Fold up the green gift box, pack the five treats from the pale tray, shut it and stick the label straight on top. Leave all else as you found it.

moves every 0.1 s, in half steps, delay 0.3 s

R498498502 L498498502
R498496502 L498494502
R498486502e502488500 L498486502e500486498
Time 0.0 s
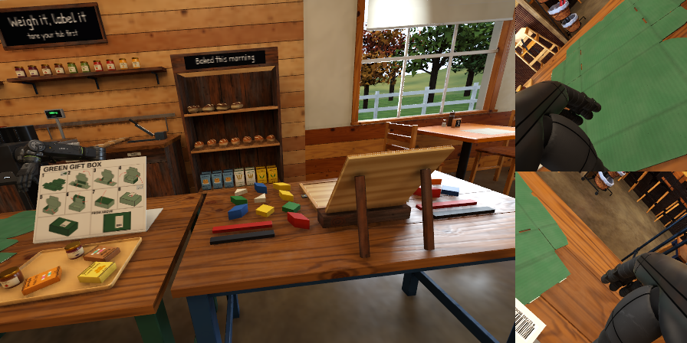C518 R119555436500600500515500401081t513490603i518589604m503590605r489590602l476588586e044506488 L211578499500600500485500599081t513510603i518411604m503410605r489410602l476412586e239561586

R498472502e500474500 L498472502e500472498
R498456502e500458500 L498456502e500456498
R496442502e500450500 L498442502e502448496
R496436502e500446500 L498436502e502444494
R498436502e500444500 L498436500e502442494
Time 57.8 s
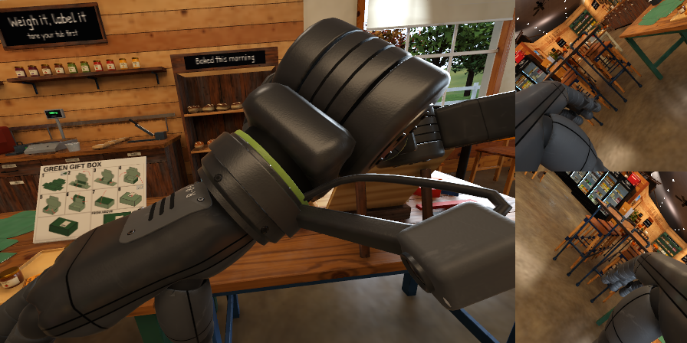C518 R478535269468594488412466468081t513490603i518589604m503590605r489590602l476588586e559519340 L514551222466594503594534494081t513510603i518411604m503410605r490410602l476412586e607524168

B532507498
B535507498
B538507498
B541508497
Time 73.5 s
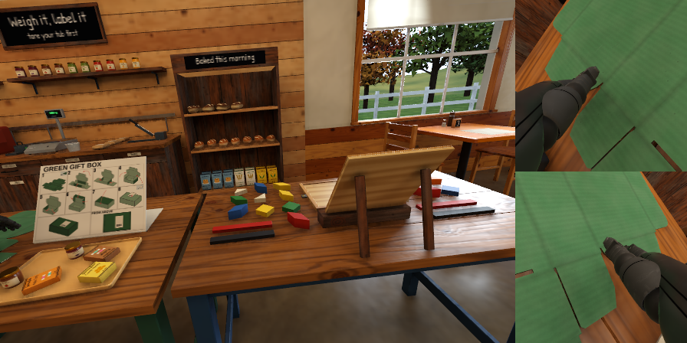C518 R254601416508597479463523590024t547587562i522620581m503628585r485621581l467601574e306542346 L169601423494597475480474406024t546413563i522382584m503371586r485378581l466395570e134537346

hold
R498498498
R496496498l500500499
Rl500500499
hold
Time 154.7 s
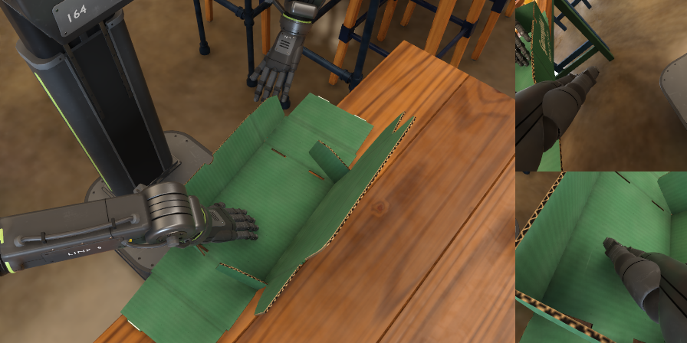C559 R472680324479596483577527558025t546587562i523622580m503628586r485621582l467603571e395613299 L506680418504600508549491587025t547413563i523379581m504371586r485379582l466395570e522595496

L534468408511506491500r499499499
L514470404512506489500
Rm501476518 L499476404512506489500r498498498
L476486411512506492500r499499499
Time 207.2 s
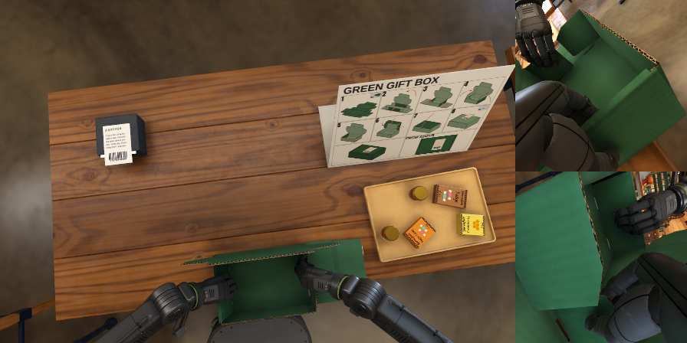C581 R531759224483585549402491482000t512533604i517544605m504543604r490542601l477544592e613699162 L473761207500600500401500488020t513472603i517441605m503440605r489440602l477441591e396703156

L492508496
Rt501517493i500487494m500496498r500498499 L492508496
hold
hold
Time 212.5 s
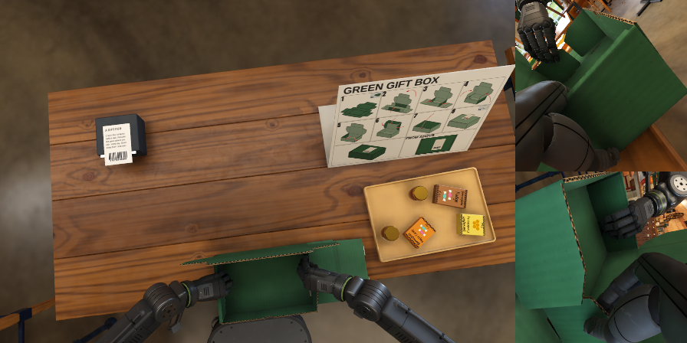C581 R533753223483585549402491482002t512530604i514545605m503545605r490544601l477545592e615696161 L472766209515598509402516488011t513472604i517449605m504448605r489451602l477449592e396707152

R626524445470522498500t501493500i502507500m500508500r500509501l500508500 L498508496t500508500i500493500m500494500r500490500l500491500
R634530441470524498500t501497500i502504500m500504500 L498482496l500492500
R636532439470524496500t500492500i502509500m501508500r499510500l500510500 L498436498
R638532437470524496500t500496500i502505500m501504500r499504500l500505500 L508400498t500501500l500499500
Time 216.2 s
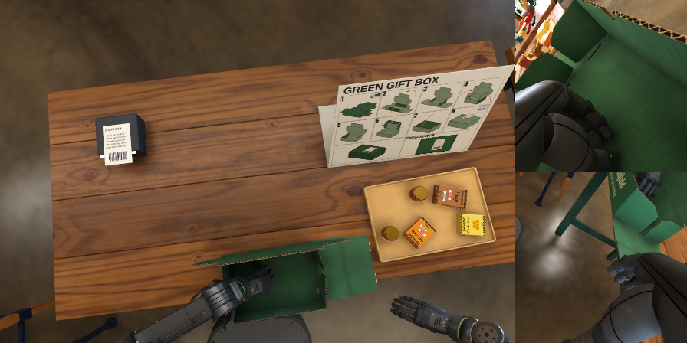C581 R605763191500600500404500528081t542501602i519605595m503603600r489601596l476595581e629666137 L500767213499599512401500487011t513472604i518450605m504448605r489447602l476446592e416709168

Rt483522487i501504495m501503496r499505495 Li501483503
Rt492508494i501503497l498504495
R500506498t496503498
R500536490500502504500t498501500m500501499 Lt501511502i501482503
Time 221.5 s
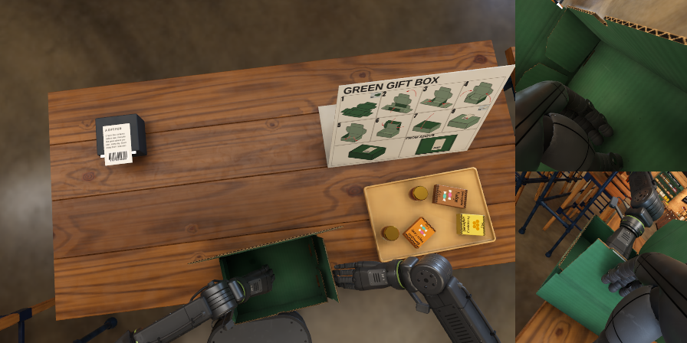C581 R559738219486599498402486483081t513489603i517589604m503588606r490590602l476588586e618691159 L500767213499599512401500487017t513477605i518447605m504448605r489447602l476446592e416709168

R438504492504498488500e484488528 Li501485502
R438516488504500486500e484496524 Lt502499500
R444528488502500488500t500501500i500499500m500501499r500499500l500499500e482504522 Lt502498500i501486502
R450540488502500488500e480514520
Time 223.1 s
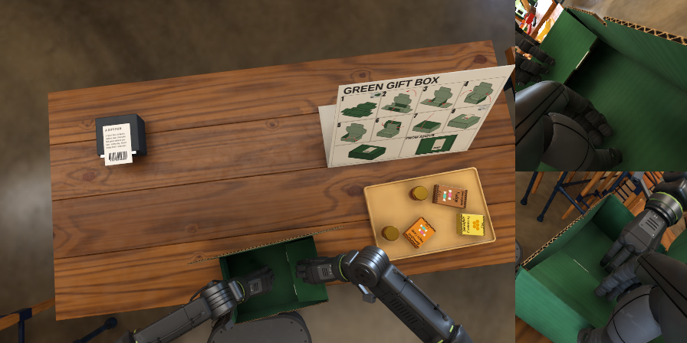C581 R537753220500600500403500477037t513520605i517567607m504572605r490578602l477579590e606697173 L500767213499599512401501487014t514473605i518447605m504448605r489447602l476446592e415710168

R502524500t501513496i500497499m500499500r500489500l500490501
R504522500t503525491i500491498m500496499
R506518500t504533485i500486496m500493498l500498500
R506518500 Lt497500500
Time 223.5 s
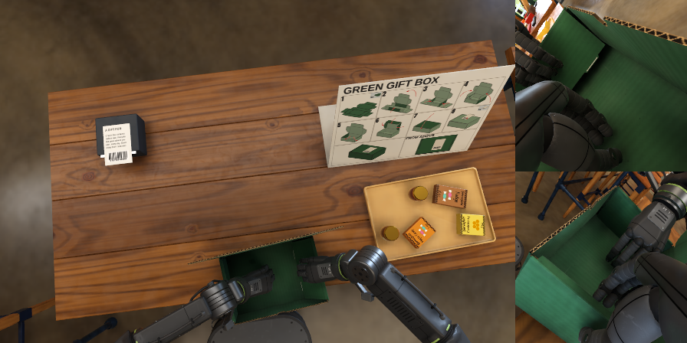C581 R537757220500600500403500477030t513521604i517561605m504564604r490567602l477568592e605698173 L500767213499599512401501486013t514473605i517447605m504448605r489447602l476446592e416710168

R502516500t504531484i499483495m500491498r500495500l500495500 Lt497500499i502490502
R500514500t504528487i499482495r500493500l500493500
R500514500t504528486i499481494 Lt497499500
R502516500m500492498r500494498 Lt500501500i502490503
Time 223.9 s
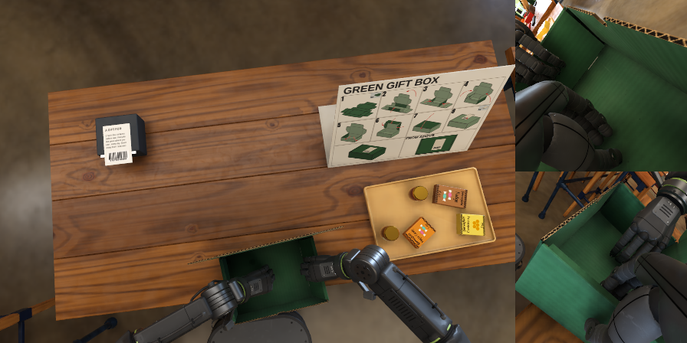C581 R539759220500600500403500477016t513530601i518558604m504559603r490563602l477564592e605699172 L500767213499599512401500486014t514473605i517447605m504448605r489447602l476446592e416709168

Ri500481494r500493498
R504518500
Lt501500500
hold
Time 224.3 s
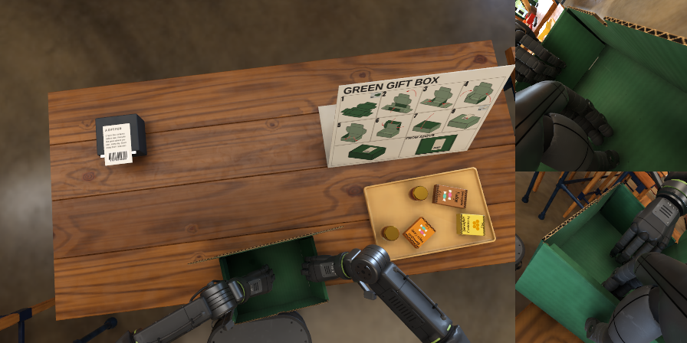C581 R539759220499600500403499476016t513530601i517558604m503559603r490558602l477558592e605699172 L500767213499599513401501486013t511473604i518448606m504448605r489447602l476446592e416710168

hold
R504512500498500500500
R502506500498500504500t504526487i499482494r501495499 Li501490501
R500500500498500506500
R500496498498502508500t504524488i500483495m500493498
R500496498498502510500
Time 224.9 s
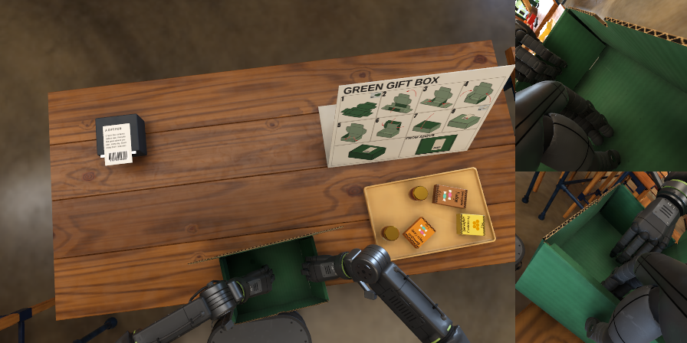C581 R539759220498600500403499476016t513530601i518558604m503559604r489558602l477558592e605699172 L500767213500599513401502486014t512474604i518447606m504448605r489447602l476446592e416710168

R500496498498500512500
R500496498496500512500
R502496500496500514500 Lt500500501
R502496500496500514500t504523489r500495499
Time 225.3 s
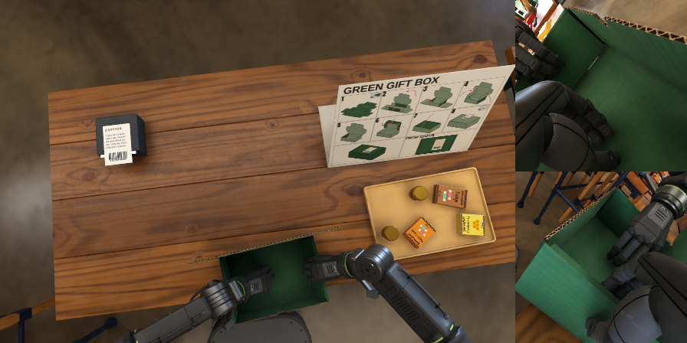C581 R540759220494600499403494477015t513531601i518557605m503558604r490558602l477558592e606699171 L500767213500599512401501487013t512474604i518448605m504448605r489447602l476446592e416710168

R502496500498500514500
Rt504525488i499481494m501490498l500496500
hold
Lt500502500i501491502
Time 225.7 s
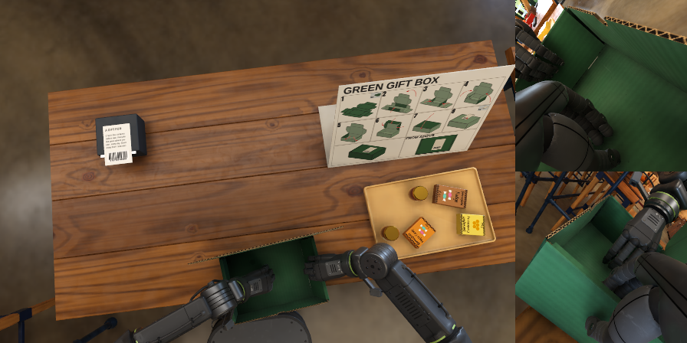C581 R540758220486599496404486477014t513531601i518557605m503558604r490558603l477558592e606700170 L500767213499599512401501487013t513473605i518447605m504448605r489447602l476446592e415710168

Rt504526487r500494498
hold
hold
hold
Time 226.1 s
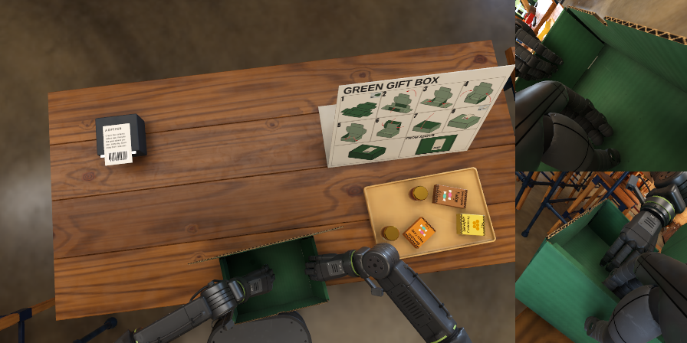C581 R540758221483599496404483477013t513531602i518556605m504557605r490557603l477555592e606701170 L500767213499599512401501487013t513473604i518447605m504448605r489447602l476446592e416710168

hold
R498510500502500492500t502514494i499490497m500495498r500498499 Lt500502501
R494524502504500482500t500501500i500499500m500499500r500499500l500499500 Li501491503
R492536504506500474500t500499500i500501500m500501500r500501500l500501500
R492546506506502472500t500501501i499497499m500499500r500499500l500499500
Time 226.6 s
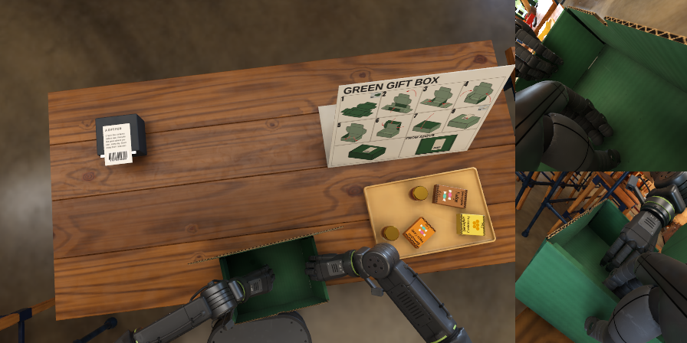C581 R540758221484599496404483476013t513531602i518556605m504557605r490557602l477555592e606701170 L500767213499599512401501487013t512473604i518447605m504448605r489447602l476446592e416710168

R496538506504502480500t502516495i499489497m500494498r500497499 Lt500501500
Rt504530487i499481494m500490497 Lt500499500
Rt504535482i499480493m500489496r500495499l500498499 Lt500499499i501491501
Rt504534482i499480494m500489497
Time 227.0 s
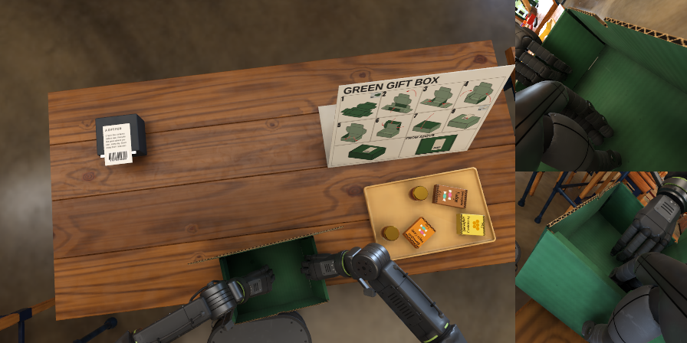C581 R539763221496600500403496476021t513526604i518559605m503559605r489558602l477556592e604701172 L500767213500599513401501486015t512475605i518448606m504448605r489447602l476446592e416710168

R506510502t504533483l500497499
R506506502l500498500e500492504 Li501492501
R508500502
R508496502
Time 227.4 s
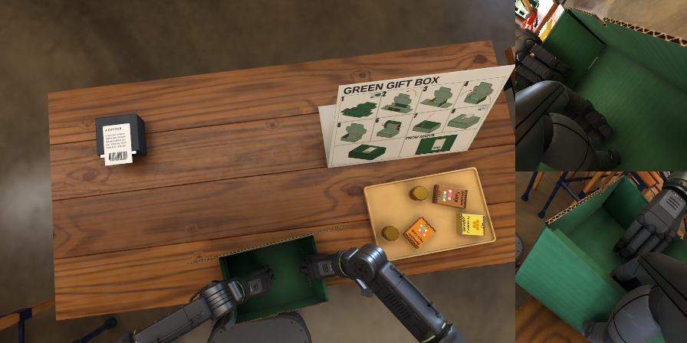C581 R539763221499600501403499476019t513527604i518558605m503559605r489558602l477555591e604701173 L500767213500599513401502486014t512474604i517447606m504448605r489447602l476446592e416710168

R506492502r501495499l501497500 Li502493502
R504486502
R502486502500500498500i499482493m501491497r500495499l500497499
Rt503526485i499484494m501493498l500498500
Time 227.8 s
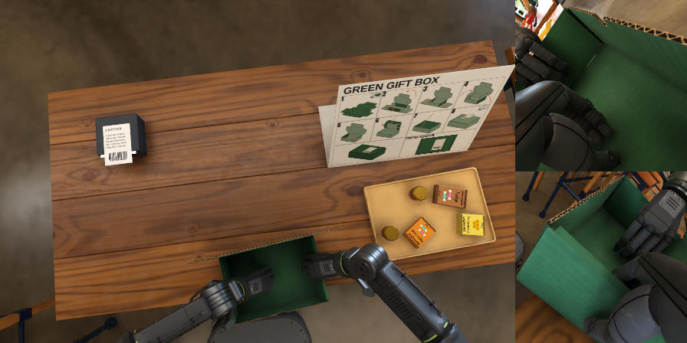C581 R540763221499600500403499476012t513531603i518555605m503556604r489556602l477554592e604700173 L500767213499599512401501486014t513474604i518447605m504448605r489447602l476446592e416709167

Li501492503
Rt503527485r500497499
Rt504528484i499483493m500492497l500498499 Li500491503
hold
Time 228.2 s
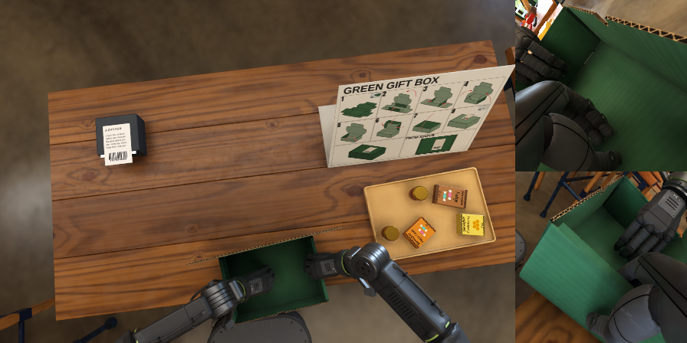C581 R540762222500600500403500476004t513535602i517551604m504552604r489552601l477552592e605699173 L500767213499599512401501486014t513475604i518448605m504448605r489447602l476446592e416709168

hold
R498500500i502482493m500491497
Li501489502
hold
hold
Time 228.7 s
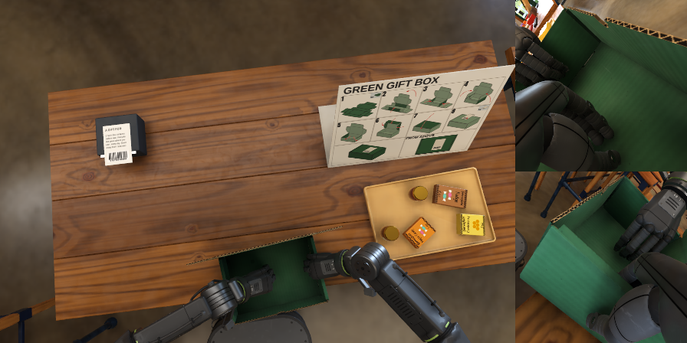C581 R540762222500600500403500476004t513535603i515551604m504552604r489552601l477552591e604699173 L500766213500599512401501487013t512474604i517449606m504448605r489447602l476446592e416709168

R500494498 Li501489501
Rt502522489i498488495m500494497l500499500
Rt500507498i499497499m500498500r500499500l500500501
Rt500499500i500501500m500501500r500501500l500501500
Rm500501500r500502500l500501500
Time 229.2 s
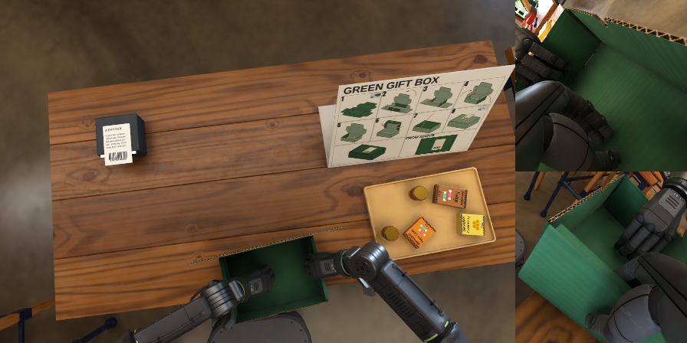C581 R540762222500600500403500476004t514534603i520550605m503551605r489552601l477551591e604699173 L500767213500599512401501487014t512474604i518448605m504448605r489447602l476446592e416709167

Rt500500499 Lt500501501
Rl500501500 Li501491503
Rr500499500
Rr500498500
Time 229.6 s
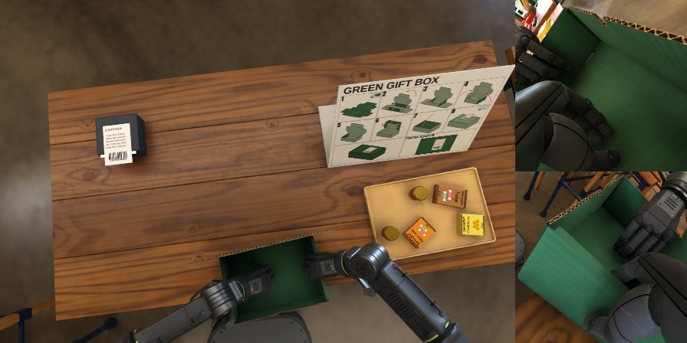C581 R540762222500600500403500476008t514532604i520552605m503553605r489553601l477552591e604699173 L500767213499599512401501486013t512473604i518447605m504448605r489447602l476446592e416709167

Rt500502499r500497500
Rm500499499r500497500l500499500 Lt500502500i501491502
hold
Rt499496501i498500500m500501500r500501500
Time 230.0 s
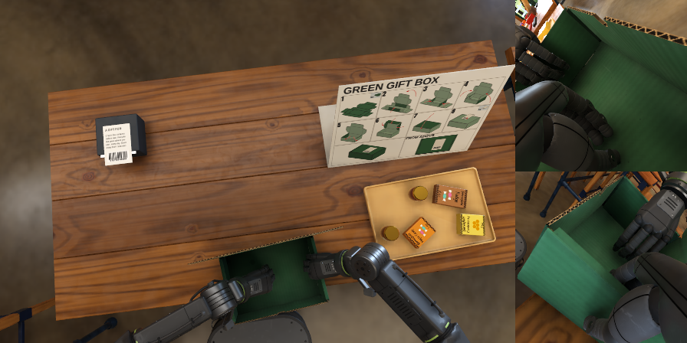C581 R540761222500600500403500476009t514532603i520553605m503553605r489553601l477553591e604699173 L500767213499599512401501487013t512473605i518448605m504448605r489447602l476446592e416709168

R502500498t500501500i498497499m500499500r501500500l500497500
Rt500508497i498494498m500497499r501499500
R502502500t501515494i499490497m500495498
Rt501513495r500498499l500499500
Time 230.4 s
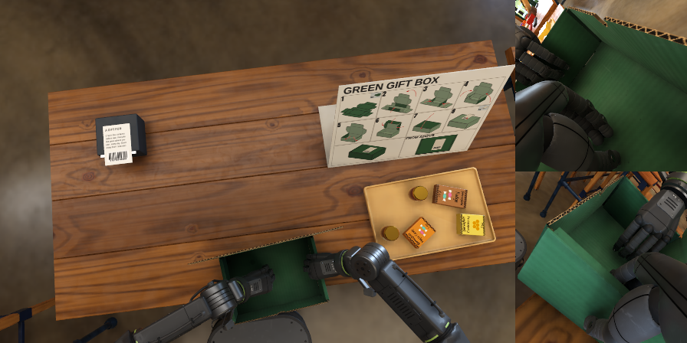C581 R540762222500600500403500476009t513531603i519553605m503553605r489552602l477552591e604699173 L500767213500599512401501487014t512474604i518448605m504448605r489447602l476446592e416709167

Rt501510496i499492497 Lt501501501
R500500500t501509497i499493498m501497499
Rt501508497i500494498r500499500
R502504504502500510500t500504499i500497499m500499500 Lt501501500
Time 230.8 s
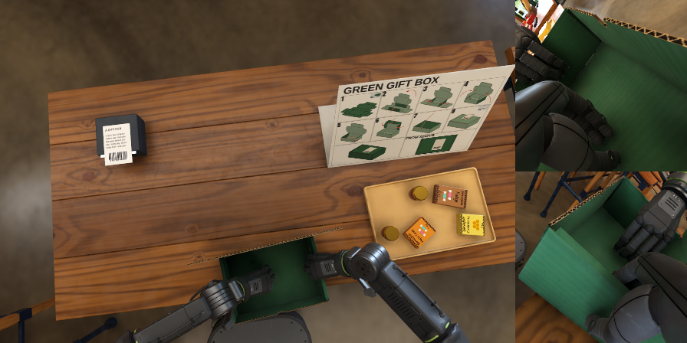C581 R540762222500600500403500476005t513534602i518551605m503552604r490552602l477551592e605699173 L500767213500599512401501487014t512474604i518448605m504448605r489447602l476446592e416709167

R502508508504496524500t500501500i501500500m499500500r500499500l500499500
R504514510504496530500t500501500i500499500r500499500l499500500
R502520510504496526500i500499500r500500499l499500500
R502522508504498516500l500499500
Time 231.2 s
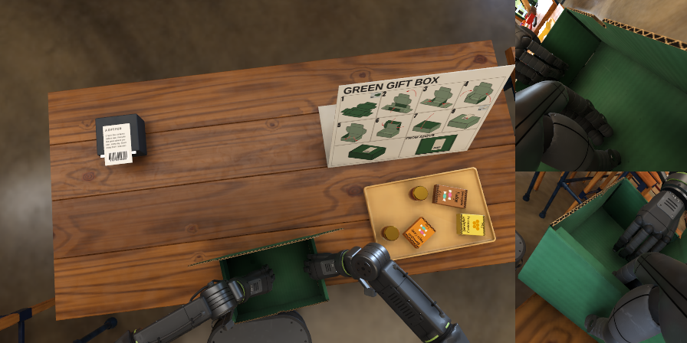C581 R540762222497600501403498476006t514533603i518551605m503552605r490552602l477551592e605699173 L500767213499599512401501487014t512473605i518447605m504448605r489447602l476446592e416709168

R502522504502500508500
R502520502r500499500
R502522500t500502499r500499501
R502520500
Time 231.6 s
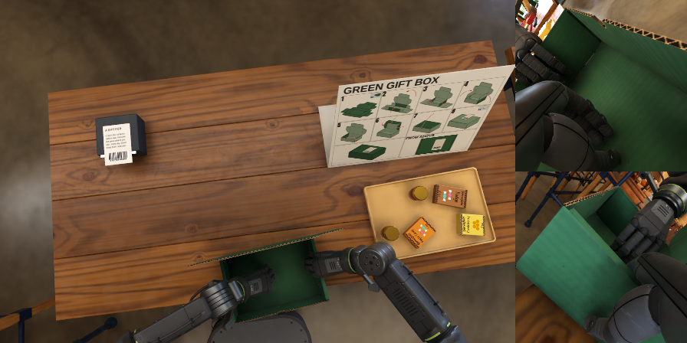C581 R540764223484599503405485473007t514532603i518552605m503552605r490552601l477552592e604703171 L500767213500599512401501487014t513474605i518448605m504448605r489447602l476446592e416709167

Ri499498500
Rt500503499i499498499m500498500l501498499
Rt500504499 Li501492502
hold
